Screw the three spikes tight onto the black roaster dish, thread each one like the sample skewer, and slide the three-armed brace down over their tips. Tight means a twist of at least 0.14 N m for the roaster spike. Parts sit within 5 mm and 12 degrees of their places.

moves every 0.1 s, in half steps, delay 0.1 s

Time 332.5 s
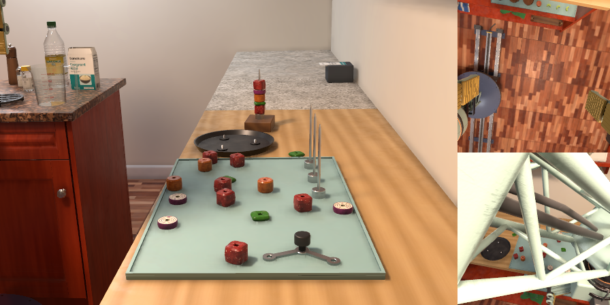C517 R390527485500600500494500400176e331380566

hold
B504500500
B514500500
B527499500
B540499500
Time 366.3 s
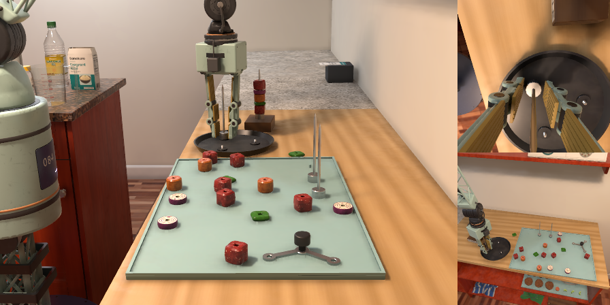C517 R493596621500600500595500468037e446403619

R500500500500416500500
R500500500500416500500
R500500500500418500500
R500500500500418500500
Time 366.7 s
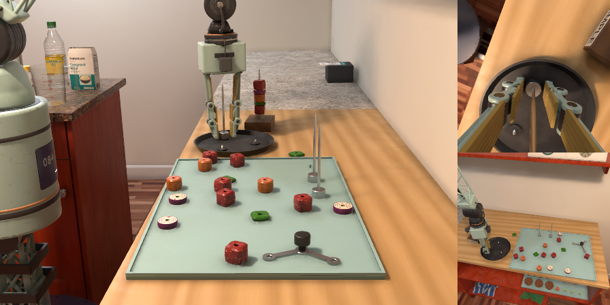C517 R493595621500600500596500528037e446403619

R500500500500416500500
R498500501500416500500
R500500500500428500500
R500500500500458500500
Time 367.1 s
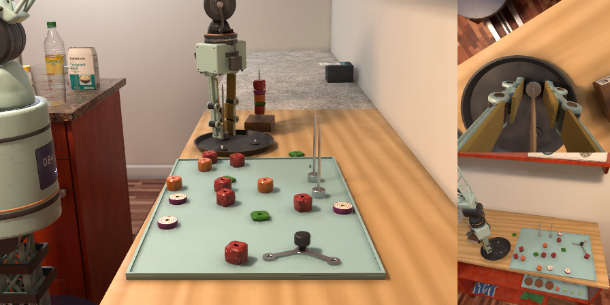C517 R493595621500600500562500578037e446403619

hold
hold
R500500500500502500463
hold
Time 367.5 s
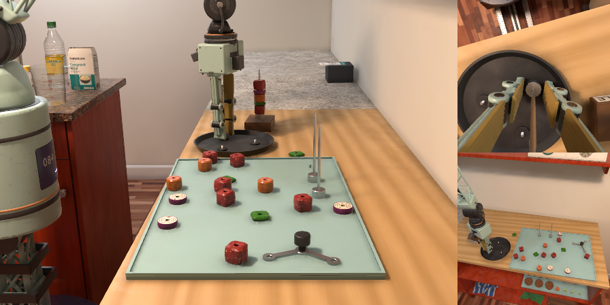C517 R493595621500600500546500589037e446403619

hold
hold
hold
hold
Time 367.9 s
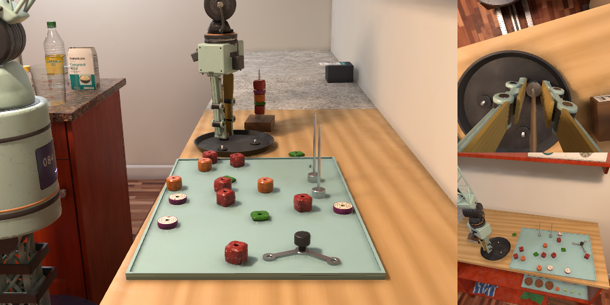C517 R493595621500600500547500588027e446403619

hold
hold
R500500500500534500500
R500500500500568500500
R500500500500584500500
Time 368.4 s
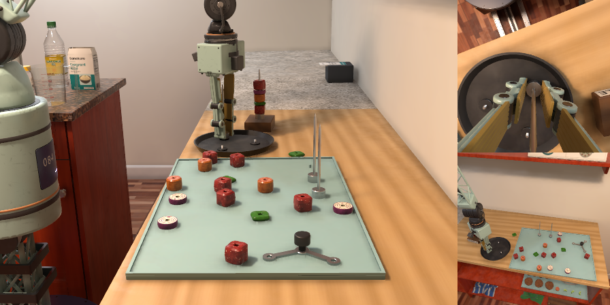C517 R493595621500600500561500580027e446403619

R500500500500584500500
R500500500500584500500
R500500500500582500500
R500500500500584500500
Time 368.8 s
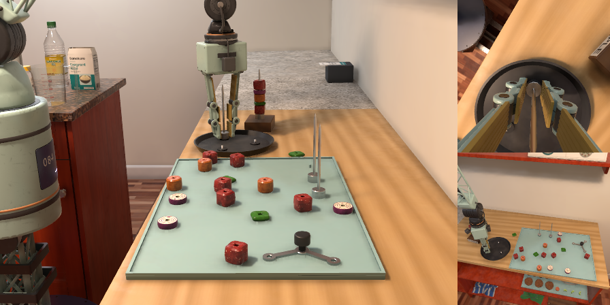C517 R493595621500600500595500530027e446403619

R500500500500584500500
R500500500500584500500
R500500500500584500500
R500500500500584500500
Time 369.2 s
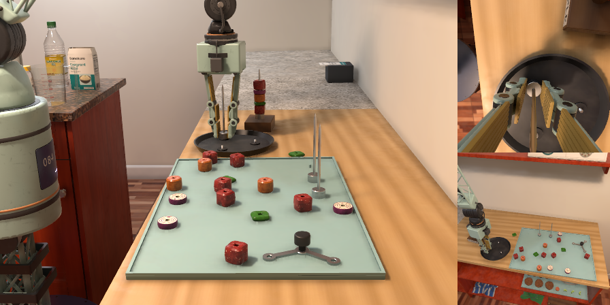C517 R493596621500600500595500469027e446403619

R500500500500584500500
R500500500500584500500
R500500500500584500500
R500500500500584500500
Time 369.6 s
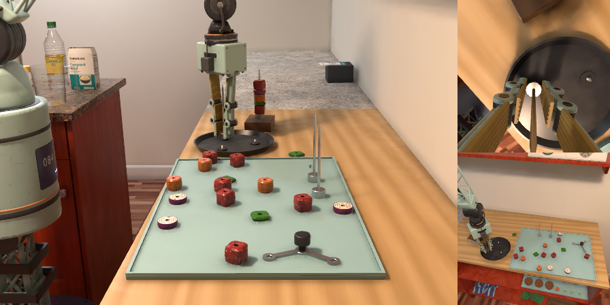C517 R493596621500600500560500420027e446403619

R500500500500584500500
R500500500500584500500
R500500500500584500500
R500500500500584500500
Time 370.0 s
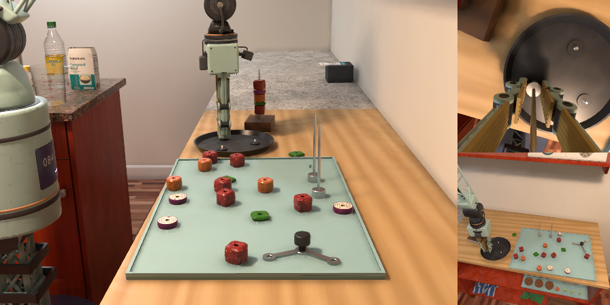C517 R493596621500600500502500400027e446403619

R500500500500584500500
R500500500500584500500
R500500500500584500500
R500500500500584500500
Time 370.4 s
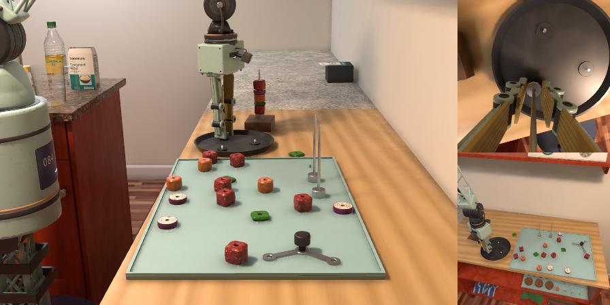C517 R493596621500600500444500417027e446403619

R500500500500584500500
R500500500500584500500
R500500500500584500500
R500500500500584500500
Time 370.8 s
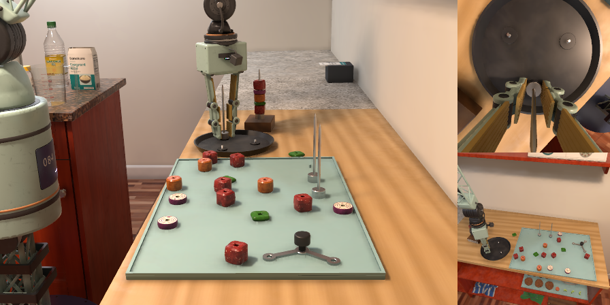C517 R493596621500600500407500464027e446403619

R501500502500584500500
R501500502500570500528
R500500500500538500500
R500500500500512500500
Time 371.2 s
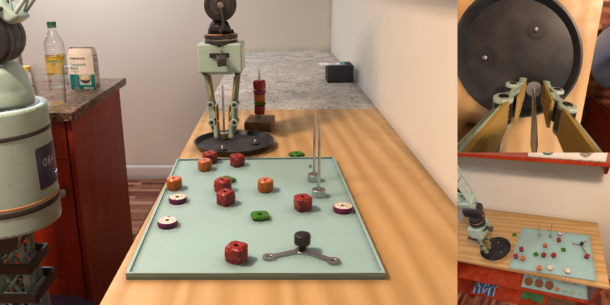C517 R493596621500600500401500517032e446403619

hold
hold
hold
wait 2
R500474500500498500500
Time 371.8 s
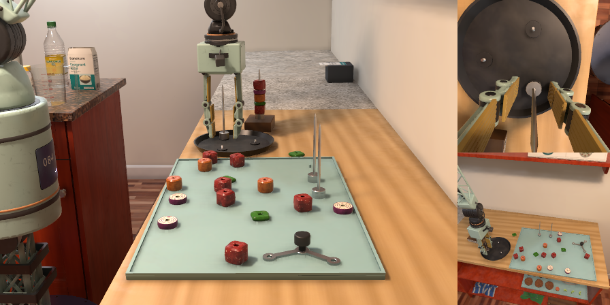C517 R493596621500600500402500519055e446403619

R500444500500492500500
R500410500500480500500
R500398500500468500500
R500390500500460500500
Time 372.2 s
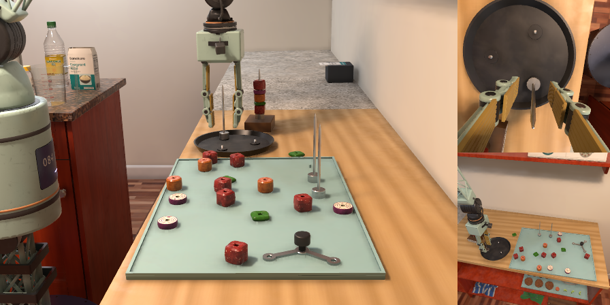C517 R493585621500600500401500512055e438396619

R501390497501460502500
R506406490499460503500
R512428476499460503500
R522462452499460503500
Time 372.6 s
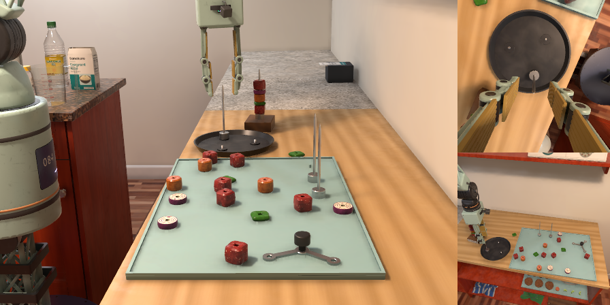C517 R494563620501600500401501483055e420385618

R531492427499460503500
R540518410501460502500
R541530403501462502500
R541534399498462501500
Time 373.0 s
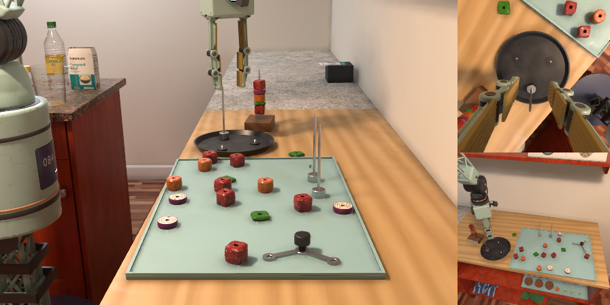C517 R499559607500600501410500455055e422386611

R544534399497460499500
R544534399496460497500
R543536398496460497500
R543536398496460497500
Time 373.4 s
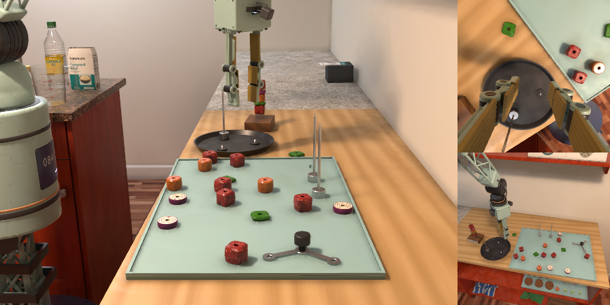C517 R508566586499600502427500432055e432393599

R543534398495460496500
R543534398495460496500
R541534399496460497500
R543536398496462497500
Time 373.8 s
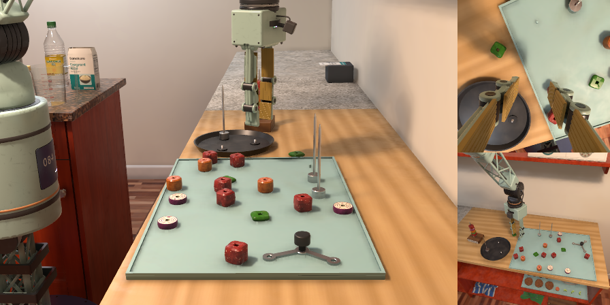C517 R517573566499600502450501413055e441402587

R543536398496462497500
R544536399495460496500
R543536402495462496500
R534528419496468497500
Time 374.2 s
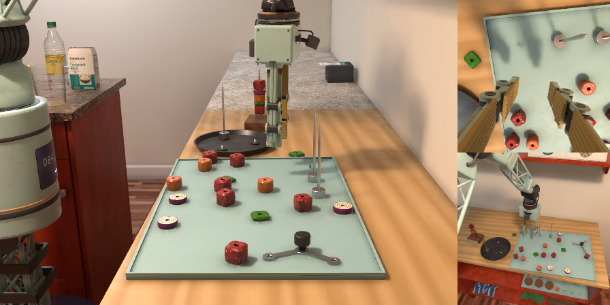C517 R526580545499600502477502403055e449412574

R524520439496476497500
R514512467
hold
hold
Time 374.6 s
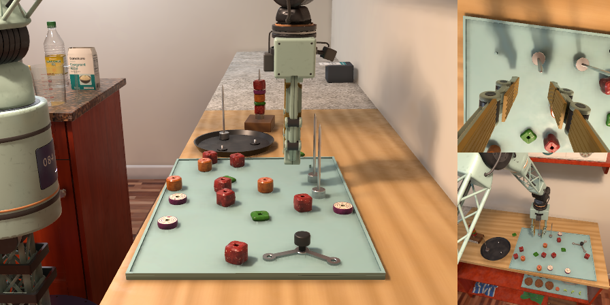C517 R531584532499600502494502400055e453420566

hold
hold
hold
R521510498499498498491
